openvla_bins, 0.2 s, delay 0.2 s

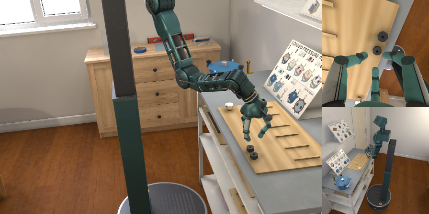R 361 108 1283, 7 89 45, -98 -2 18, 44, tips 0 -30 153, 27 15 153, -26 15 152. Base. Camera 782, -8 -89 -45

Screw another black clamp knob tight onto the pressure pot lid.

128 128 128 128 128 128 76 128 128 128 128 128 128 128 128 128 128 128 128
